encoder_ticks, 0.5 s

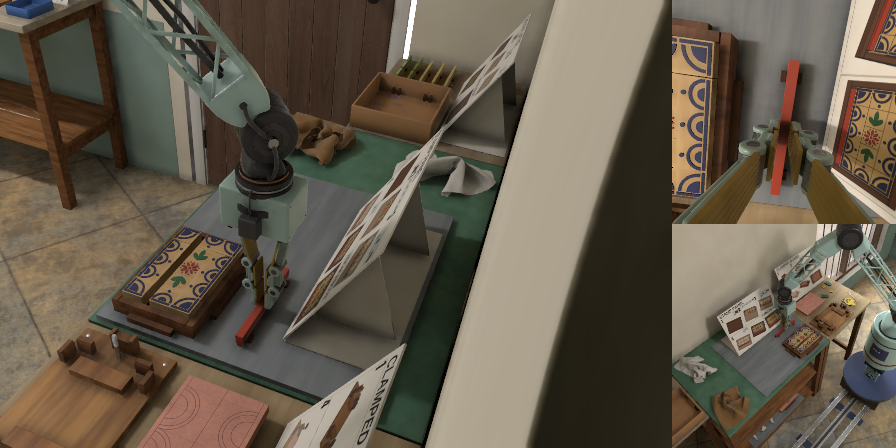R joints 50 36 109 0 36 130, 497 -555 877, 0 0 -100, 0 -100 0, 14. Torso joints 41. Base. Camera -201 -897 1645, 75 24 -61, 35 -93 7
2616,2452,3286,2049,2454,3525,14,41,0,0,2048

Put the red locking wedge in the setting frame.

2616,2445,3283,2049,2463,3525,0,41,0,0,2048
